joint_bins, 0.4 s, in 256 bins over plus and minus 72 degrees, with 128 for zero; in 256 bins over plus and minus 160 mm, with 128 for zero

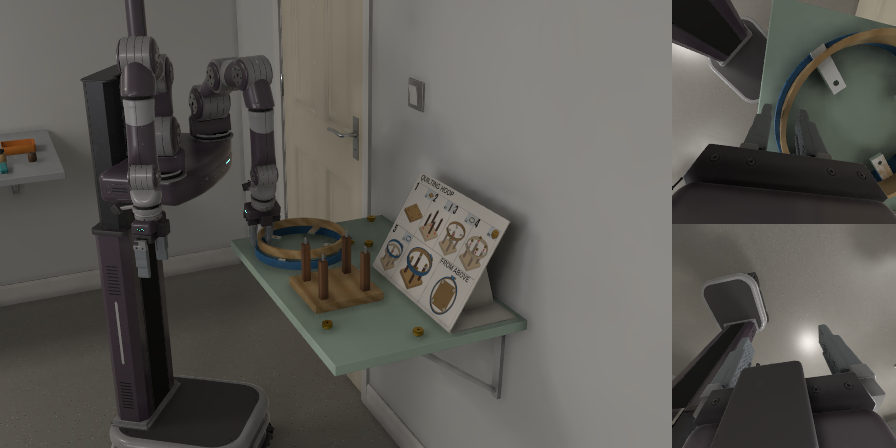R joints 75 1 53 120 3 7 -78, 117 -398 150, 0 0 -100, 0 -100 0, 94. L joints -44 51 16 112 -9 17 -1, 258 9 58, -16 22 -96, 81 59 0, 35. Torso joints 790. Base. Camera 942 -2072 972, -20 91 -37, 98 21 -1

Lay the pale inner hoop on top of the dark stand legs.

128 128 128 128 128 128 128 255 128 130 129 126 127 127 129 95 128 128 128 128
